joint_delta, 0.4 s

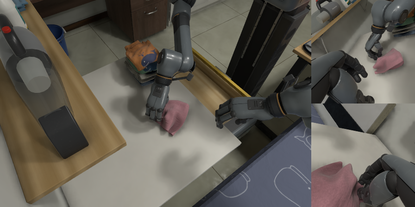R joints 33 12 -55 73 12 -45 35, 605 66 771, 8 6 -100, 86 50 10, 0, tips 17 43 121, 25 58 125, 6 56 124, -13 52 121. L joints 1 83 -26 105 -63 30 126, 484 273 911, 11 -14 -99, -70 69 -17, 40, tips 16 -18 124, 26 -75 125, 6 -75 125, -15 -76 121. Torso joints 687. Base. Camera 879 423 1496, -34 -47 -82, -81 58 0

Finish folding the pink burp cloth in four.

R498500500499497503501500t500493501i500500499m500503500r499508500 L500500500500500500500501t501500500i500500500m500500500r500500500 B500500500
